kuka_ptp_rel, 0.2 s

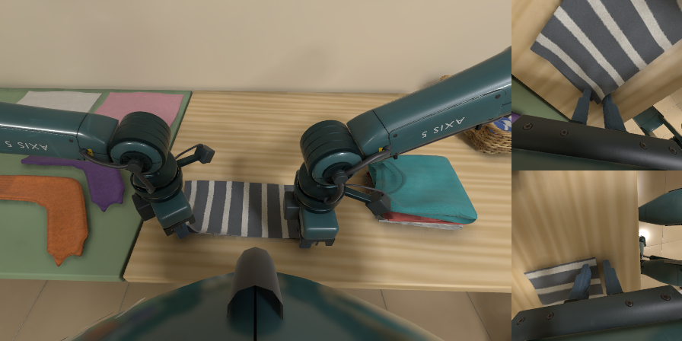R joints 110 28 -120 128 -88 63 6, 316 -90 22, 0 0 -100, -100 1 0, 22. L joints 98 43 -109 129 -95 77 -152, 335 145 22, 1 2 -100, -84 -54 -2, 22. Torso joints 304. Base. Head 0 48. Camera 108 0 430, 67 0 -74, 0 -100 0

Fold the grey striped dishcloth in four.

R: PTP_REL {A1 0.15, A2 0.03, A3 0.10, A4 0.74, A5 -0.14, A6 0.05, A7 0.73}
L: PTP_REL {A1 0.07, A2 0.46, A3 0.00, A4 1.86, A5 -0.37, A6 0.23, A7 1.43}
